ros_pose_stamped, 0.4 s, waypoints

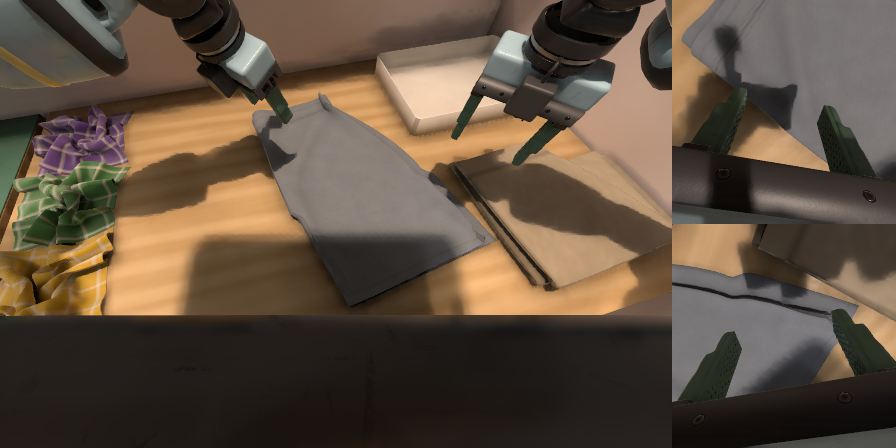R 479 -221 944, 5 1 -100, -52 -85 -3, 80. L 571 110 937, 29 -21 -93, -63 -78 -2, 63. Base. Head 0 62. Camera 203 0 1213, 47 0 -88, 0 -100 0
right_pose: {position: {x: 0.4794, y: -0.2211, z: 0.9444}, orientation: {x: -0.962, y: 0.273, z: -0.025, w: 0.010}}
right_gripper: {position: 0.0805}
left_pose: {position: {x: 0.5709, y: 0.1098, z: 0.9367}, orientation: {x: 0.927, y: -0.328, z: 0.175, w: 0.050}}
left_gripper: {position: 0.0632}
base: {forward: 0.0000, left: 0.0000, turn_left: 0.000}
head: {pan: 0.000, tilt: 1.080}

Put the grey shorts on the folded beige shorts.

right_pose: {position: {x: 0.4930, y: -0.1853, z: 0.9481}, orientation: {x: -0.908, y: 0.417, z: -0.045, w: -0.017}}
right_gripper: {position: 0.0884}
left_pose: {position: {x: 0.5088, y: 0.1783, z: 0.9384}, orientation: {x: 0.895, y: -0.422, z: 0.133, w: 0.063}}
left_gripper: {position: 0.0662}
base: {forward: -0.0001, left: 0.0000, turn_left: 0.000}
